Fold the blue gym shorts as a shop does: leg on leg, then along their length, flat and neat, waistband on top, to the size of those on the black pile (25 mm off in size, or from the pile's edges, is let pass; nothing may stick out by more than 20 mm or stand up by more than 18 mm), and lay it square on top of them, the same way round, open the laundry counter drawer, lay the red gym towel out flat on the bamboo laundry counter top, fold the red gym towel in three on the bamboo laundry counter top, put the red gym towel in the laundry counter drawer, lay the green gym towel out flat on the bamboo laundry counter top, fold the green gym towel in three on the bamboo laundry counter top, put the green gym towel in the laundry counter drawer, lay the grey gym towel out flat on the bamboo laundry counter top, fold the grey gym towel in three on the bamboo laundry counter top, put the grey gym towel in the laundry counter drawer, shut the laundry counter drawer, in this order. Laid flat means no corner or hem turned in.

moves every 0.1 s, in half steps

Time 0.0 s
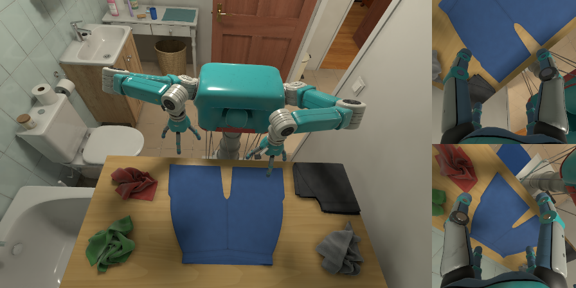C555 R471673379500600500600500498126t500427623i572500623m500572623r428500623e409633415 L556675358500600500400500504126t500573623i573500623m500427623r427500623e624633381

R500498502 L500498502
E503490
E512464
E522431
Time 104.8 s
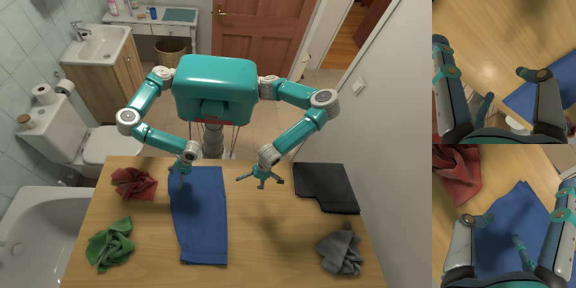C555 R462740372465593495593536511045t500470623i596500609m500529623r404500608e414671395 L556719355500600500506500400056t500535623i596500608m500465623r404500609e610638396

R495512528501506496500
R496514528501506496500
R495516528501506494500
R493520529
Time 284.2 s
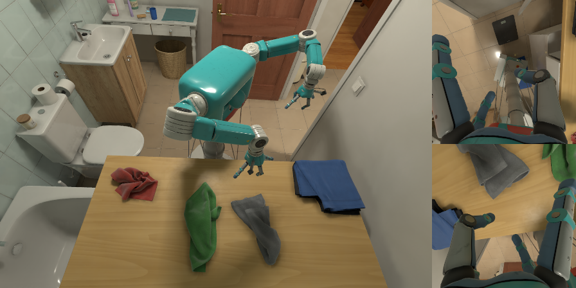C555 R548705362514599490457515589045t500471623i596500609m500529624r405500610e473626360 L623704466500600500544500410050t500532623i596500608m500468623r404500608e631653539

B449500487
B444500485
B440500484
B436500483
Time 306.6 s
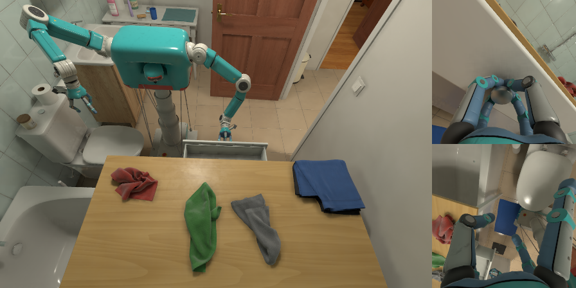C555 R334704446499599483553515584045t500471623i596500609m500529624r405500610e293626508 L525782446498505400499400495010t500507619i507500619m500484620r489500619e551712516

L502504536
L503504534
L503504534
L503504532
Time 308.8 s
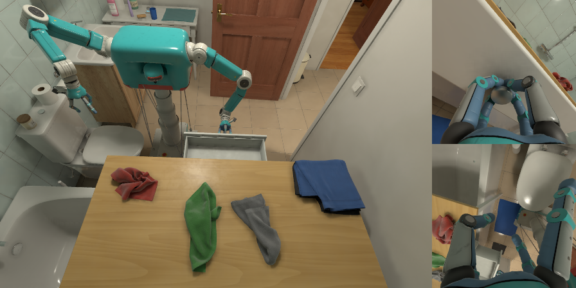C555 R334704446499599483553515584045t500471623i596500609m500529624r405500610e293626508 L526782460497505400500400495010t500507619i507500619m500484620r489500619e553711523

L502504521
L503504519
L503504519
L503504519
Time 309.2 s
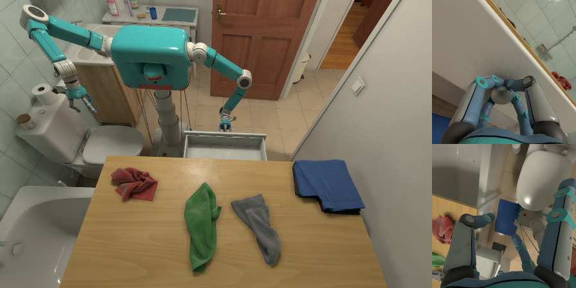C555 R334704446499599483553515584045t500471623i596500609m500529624r405500610e293626508 L526782463498505400500400495010t500507619i507500619m500484620r489500619e553711524

L502504521
L502504521
L503504519
L503504519
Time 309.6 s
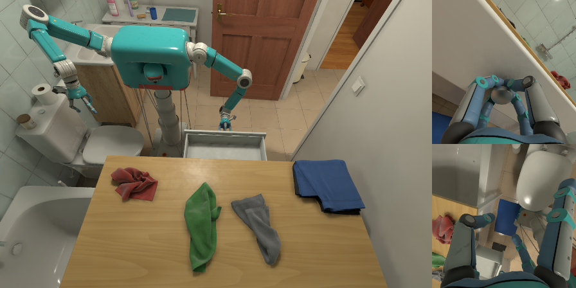C555 R334704446499599483553515584045t500471623i596500609m500529624r405500610e293626508 L526782465497505400500400495010t500507619i507500619m500484620r489500619e553711525

L503504519
L502504521
L503504519
L503504519
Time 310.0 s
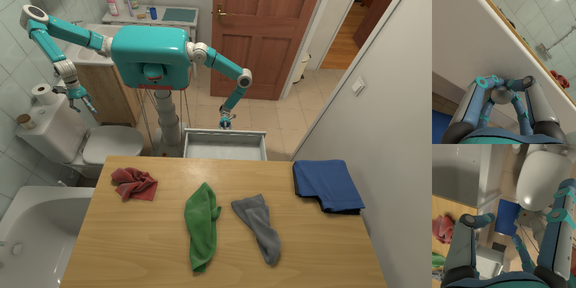C555 R334704446499599483553515584045t500471623i596500609m500529624r405500610e293626508 L526782468498505400500400495010t500507619i507500619m500484620r489500619e553711526

L503504519
L503504519
L503504519
L502504521
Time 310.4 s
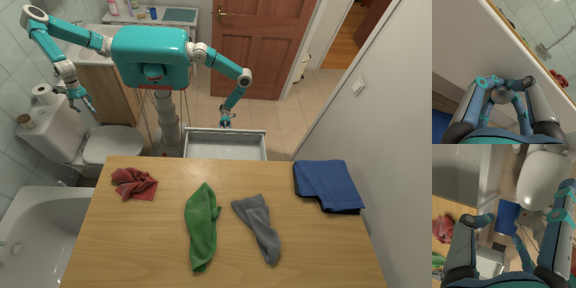C555 R334704446499599483553515584045t500471623i596500609m500529624r405500610e293626508 L526782470498505400500400495010t500507619i507500619m500484620r489500619e554711527

L502504521
L503504519
L503504519
L503504519
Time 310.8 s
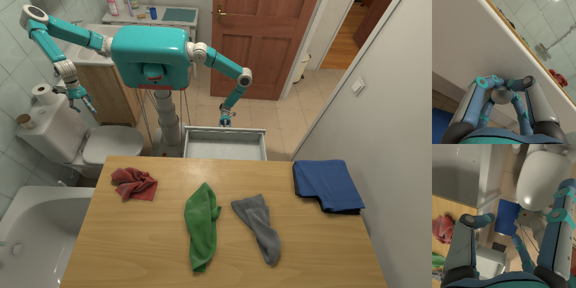C555 R334704446499599483553515584045t500471623i596500609m500529624r405500610e293626508 L526782473498505400500400495010t500507619i507500619m500484620r489500619e554711528

L503504519
L503502519
L503502519
L503502519
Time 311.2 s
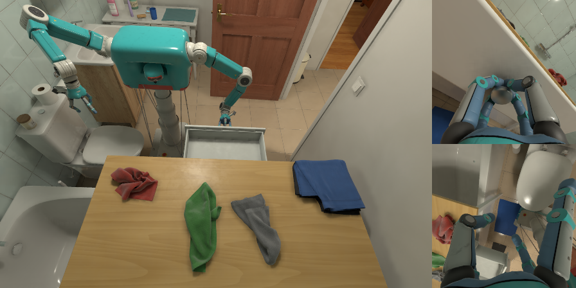C555 R334704446499599483553515584045t500471623i596500609m500529624r405500610e293626508 L526782475498505400500400495010t500507619i507500619m500484620r489500619e554711530

L503502519
L503502519
L503502519
L503502519
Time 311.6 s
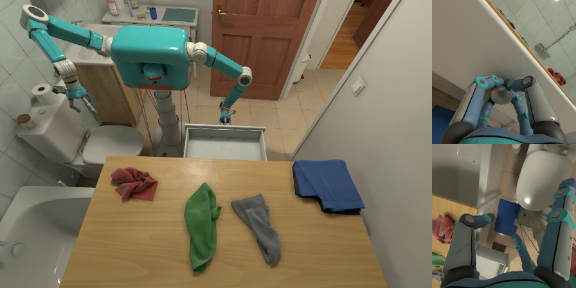C555 R334704446499599483553515584045t500471623i596500609m500529624r405500610e293626508 L526782478498505400500400495010t500507619i507500619m500484620r489500619e554711531

L505502520
L505502520
L503502519
L503502519
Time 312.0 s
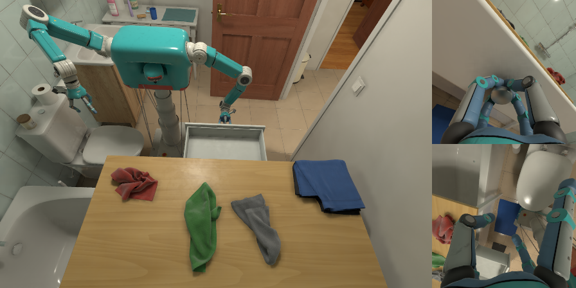C555 R334704446499599483553515584045t500471623i596500609m500529624r405500610e293626508 L526782480498505400500400495010t500507619i507500619m500484620r489500619e554711532

L503502519
L503502519
L505502520
L505502520
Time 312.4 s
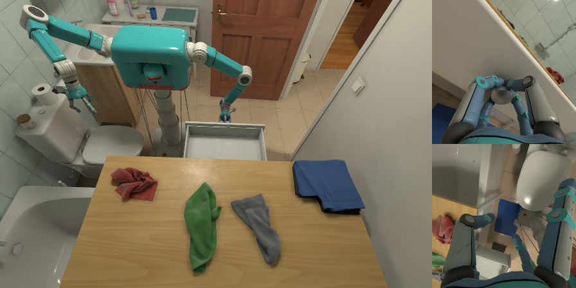C555 R334704446499599483553515584045t500471623i596500609m500529624r405500610e293626508 L526782483497505400500400495010t500507619i507500619m500484620r489500619e554711533

L503502519
L503502519
L503502519
L503502518
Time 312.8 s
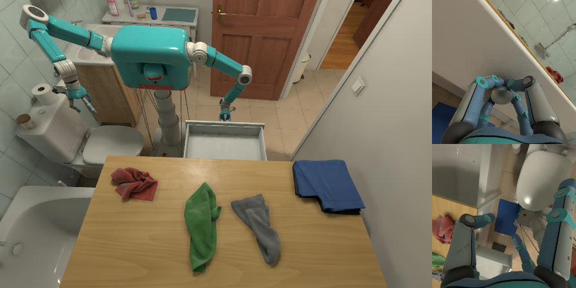C555 R334704446499599483553515584045t500471623i596500609m500529624r405500610e293626508 L526782485498505400500400495010t500507619i507500619m500484620r489500619e554711534

L503502518
L504502522
L504502528
L503502532
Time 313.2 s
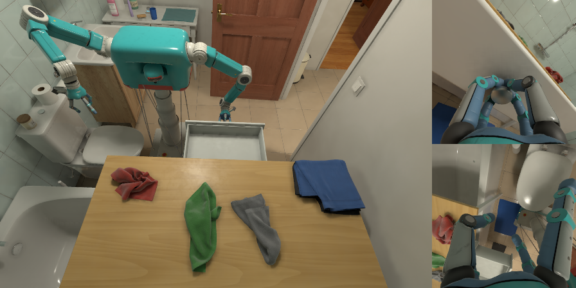C555 R334705446499599483553515584045t500471623i596500609m500529624r405500610e293626508 L526782485498504400500400496010t500507619i507500619m500483620r489500619e554711534

L501498502500500500500
hold
hold
hold
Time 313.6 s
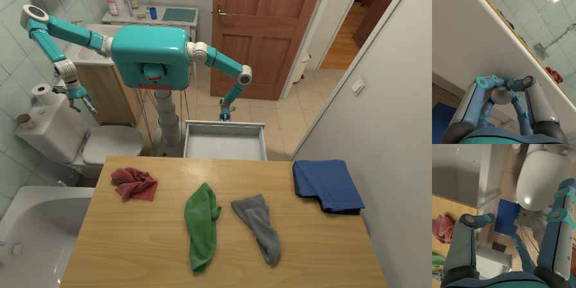C555 R335704446499599483553515584045t500471623i596500609m500529624r405500610e293626508 L526782485497505400500400495010t500507618i507500619m500484620r489500619e554711534

L501498504
Lt500492495i486500491m500516492r515500491
Lt500501500i499500500m500501500r501500500
Lt500501500i501500500m500499500r499500500
Lt500502500i502500500m500498500r498500500
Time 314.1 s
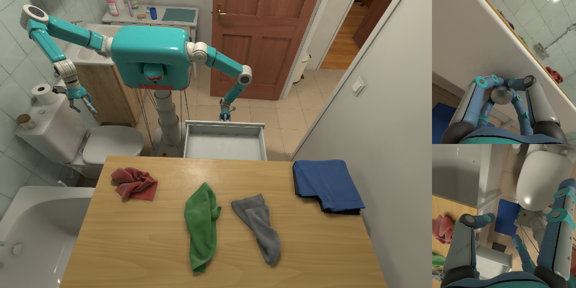C555 R335704446499599483553515584045t500471623i596500609m500529624r405500610e293626508 L526782485498505400500400496014t500509619i509500619m500481621r487500620e554711534

Lt500503500i503500500m500498500r497500500
Lt500511502i512500502m500492501r491500501
Lt500523503i525500503m500479501r478500502
Lt500521503m500479501r478500502
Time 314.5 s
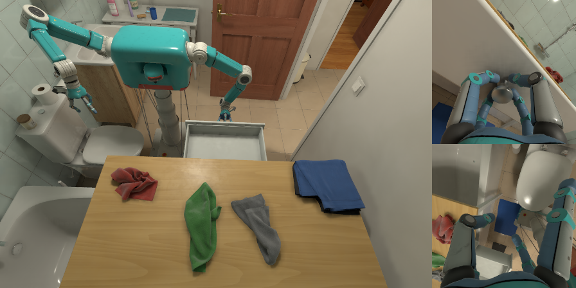C555 R335704446499599483553515584045t500471623i596500609m500529624r405500610e293626508 L526782486498505400500400495041t500524622i523500622m500470622r475500622e554711535

Li516500502m500488501r486500502
Lt500506501i507500501m500499501r495500501
Lm500504501
hold
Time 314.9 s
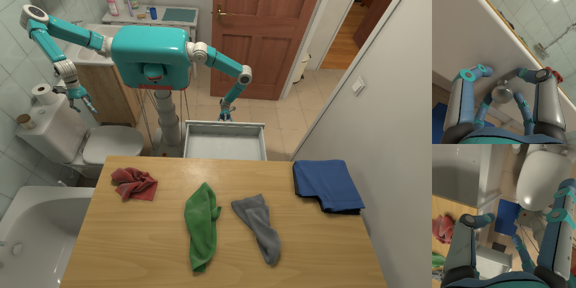C555 R335704446499599483553515584045t500471623i596500609m500529624r405500610e293626508 L526782486498504400500400496056t500534623i534500623m500464623r465500623e554711535

Lt500501500m500502500
hold
Lt500501500
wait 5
L501496519
L500496535
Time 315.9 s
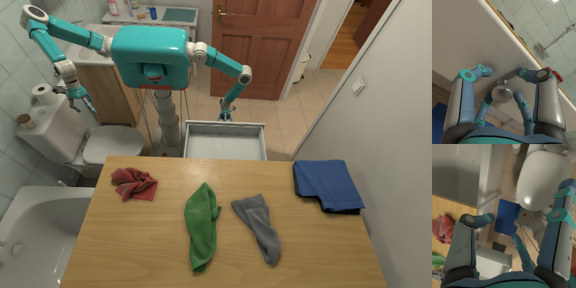C555 R335704446499599483553515584045t500471623i596500609m500529624r405500610e293626508 L526782487498504400500400496056t500534623i534500623m500465623r465500623e554711535

L500496535
L501492527502500501500
L504476522506500500500
L508458515511500499500
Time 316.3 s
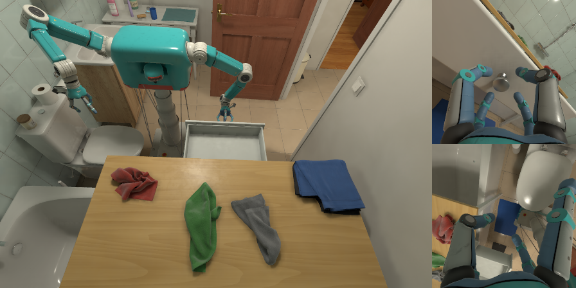C555 R335704446499599483553515584045t500471623i596500609m500529624r405500610e293626508 L527779494498507400500400493056t500535623i534500623m500465623r465500623e555709538

L512446510511500499500
L513438506510500501500
L514436502511498499500
L516438496509496496500
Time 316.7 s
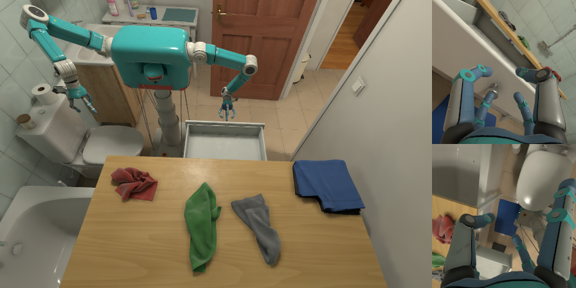C555 R335704446499599483553515584045t500471623i596500609m500529624r405500610e293626508 L530767495499515401499401485056t500535623i534500623m500465623r465500623e560693537

L518438488509496496500
L519434483509496496500
L516438480509494496500
L513444477509494496500
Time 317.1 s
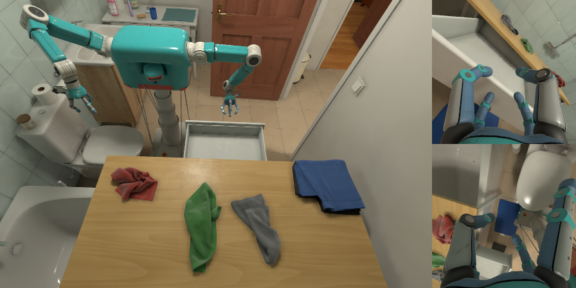C555 R335704446499599483553515584045t500471623i596500609m500529624r405500610e293626508 L534754491503523403497403477056t500535623i534500623m500465623r465500623e562675535

L510454474509496498500
L504464472507496498500
L500472469506498500500
L500476463
